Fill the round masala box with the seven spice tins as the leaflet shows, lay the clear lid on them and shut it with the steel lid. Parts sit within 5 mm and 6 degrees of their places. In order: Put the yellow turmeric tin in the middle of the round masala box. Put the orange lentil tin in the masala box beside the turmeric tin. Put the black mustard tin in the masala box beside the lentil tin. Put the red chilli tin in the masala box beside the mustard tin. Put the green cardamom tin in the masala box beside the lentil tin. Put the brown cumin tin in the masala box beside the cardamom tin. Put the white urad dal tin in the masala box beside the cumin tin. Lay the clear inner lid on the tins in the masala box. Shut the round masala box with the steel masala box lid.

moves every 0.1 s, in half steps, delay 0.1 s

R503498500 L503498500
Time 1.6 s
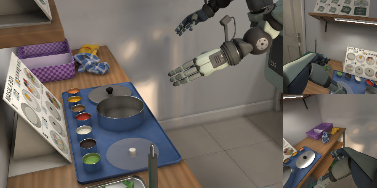C527 R543597600440557443450528582081t513490603i518589604m503590605r489590602e588517565 L525584455433553551562504578081t513510603i518411604m503411605r489410602e609528407

B502497501
B507491504
B514481508
B520471511
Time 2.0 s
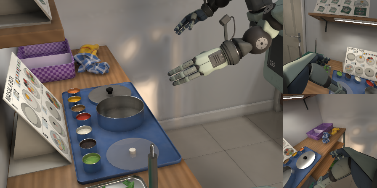C527 R541597601440557443449528581081t513490603i518589604m503590605r489590602e587517566 L524583455432553551562504578081t513510603i518411604m503411605r489410602e608528408

B527462514
L497500508 B532456517
B536451519
B538448521
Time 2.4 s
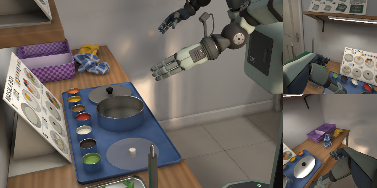C527 R522598612443557440445528579081t513490603i518589604m503590605r489590602e571517577 L511584465430554548558504581081t513510603i518411604m503411605r489410602e599528420

R503498497 B540445522
B540446522
B539448520
B536451519
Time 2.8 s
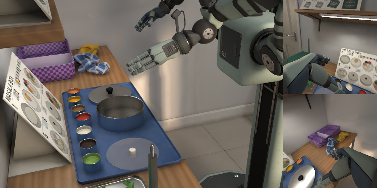C527 R495598624447557437441528575081t513490603i518589604m503590605r489590602e547517592 L493584477427554543553504585081t513510603i518411604m503411605r489410602e585528437

B532456517
B526463515
B521471512
B514480508
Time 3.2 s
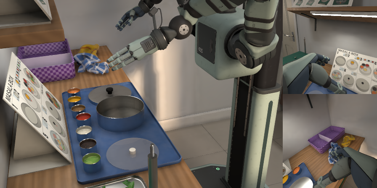C527 R474598632451557434437529572081t513490603i518589604m503590605r489590602e526517604 L479584486425554539549504587081t513510603i518411604m503411605r489410602e572528451

B508489504
hold
hold
hold
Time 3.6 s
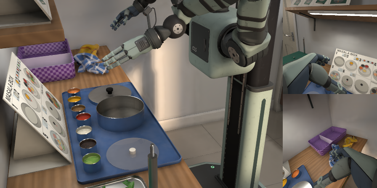C527 R469598634451557434436528572081t513490603i518589604m503590605r489590602e520517607 L476584487425554539548504588081t513510603i518411604m503411605r489410602e568528454

hold
hold
hold
hold
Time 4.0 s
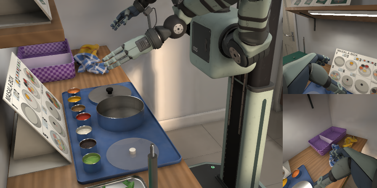C527 R469598634451557434436528572081t513490603i518589604m503590605r489590602e520517607 L476584487425554539548504588081t513510603i518411604m503411605r489410602e568528455

hold
hold
Li499500500m500507500r500502500
Li497500500m500525495r500521501
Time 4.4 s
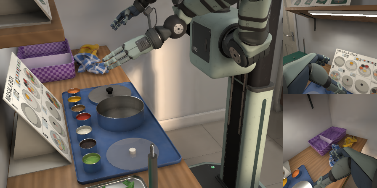C527 R469597634451557434436528572081t513490603i518589604m503590605r489590602e520517607 L476584487425554539548504588081t513510603i518411604m503411605r489410602e568528455

Li496500500m501544478r501546487
Li496500500m502543461r502550465
Lm501525464r502532455
Lm500508480
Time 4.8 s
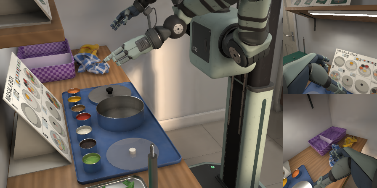C527 R469598634451557434436528572081t513490603i518589604m503590605r489590602e520517607 L476584487425554539548504588062t513510603i514411604m504460576r491462579e568528455

Lm500502493
Lr500500496
Lr500500498
Ri499500500m500493500r500498500
Ri497500500m500474495r500479500
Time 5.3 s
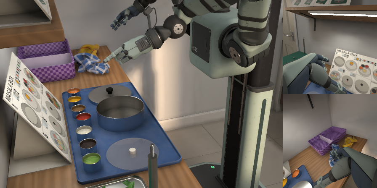C527 R469598634451557434436528572081t513490603i518589604m503590605r489590602e520517607 L476584487425554539548504588061t513511603i513411604m505464563r492466556e568528455

Ri496500500m501455478r501454487
Ri496500500m502457461r502451465
Rm501475464r502468455
Rm501492480r501490470
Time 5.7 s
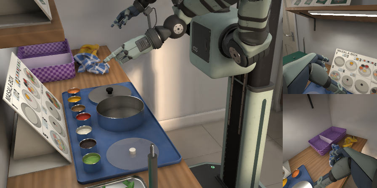C527 R469598634451557434436528572064t513490603i514589604m504544584r490544588e520517607 L476584487425554539548504588061t513511603i513411604m505464563r492466555e568528455

Rm500499493r501498486
Rm500500498r500500495
R499500496503498500500t500502501i500494502 L500502497497502500500t500498501i500506502
R490506480511486501500t500505501i500491501r500500499 L499514487487508495500t500495501i500509501
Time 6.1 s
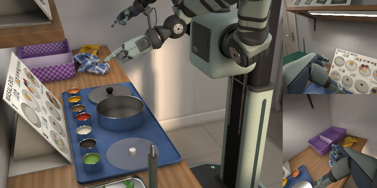C527 R469598634451557434436528572061t513489603i513589604m505537563r492534556e520517607 L476584487425554539548504588061t513511603i513411604m505464563r492466555e568528455

R476512459520474501500 L497530473478518491500
R464516440530462500500t500505501i500497500 L493546460467526487500t500495501i500503500
R458518427535454500500 L491556451460532485500
R457522423537450502500 L491558449457534485500
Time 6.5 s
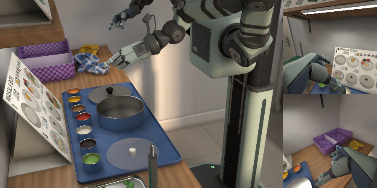C527 R465600626462565435425519563052t513494604i513580605m505537563r492534555e516519602 L476590482433564538558513580052t513506604i513420605m505464563r492466555e569535447

R458522425537450502500 L492558450454536485500
R458522427534450504500t500502500 L492556456454538488500t500498500
R458524427532450506500e480520451 L492556456455538489500
R459524426534448507500t500499500i500498500e486518456 L492560453455538489500t500501500i500502500
